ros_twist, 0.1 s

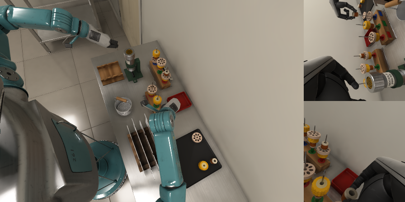R 535 -36 180, -2 31 -95, 100 8 0, 9, tips 15 28 124, 16 62 126, 6 43 69. L 474 349 272, 58 32 -74, -50 87 -1, 14, tips 15 -26 125, 16 -67 126, 6 -44 74. Base. Camera 317 -204 822, 26 32 -91, 84 -53 5

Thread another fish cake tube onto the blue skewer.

right_twist: {linear: {x: 0.003, y: 0.002, z: -0.155}, angular: {x: 0.00, y: 0.00, z: 0.00}}
right_gripper: {position: 0.000}
right_thumb: {thumb_x: 0.000, thumb_y: 0.000, thumb_z: 0.000}
right_index: {index_x: 0.000, index_y: 0.000, index_z: 0.000}
right_middle: {middle_x: 0.000, middle_y: 0.000, middle_z: 0.000}
left_twist: {linear: {x: 0.000, y: 0.000, z: 0.000}, angular: {x: 0.00, y: 0.00, z: 0.00}}
left_gripper: {position: 0.014}
left_thumb: {thumb_x: 0.000, thumb_y: 0.000, thumb_z: 0.000}
left_index: {index_x: 0.000, index_y: 0.000, index_z: 0.000}
left_middle: {middle_x: 0.000, middle_y: 0.000, middle_z: 0.000}
cmd_vel: {linear: {x: 0.000, y: 0.000}, angular: {z: 0.00}}
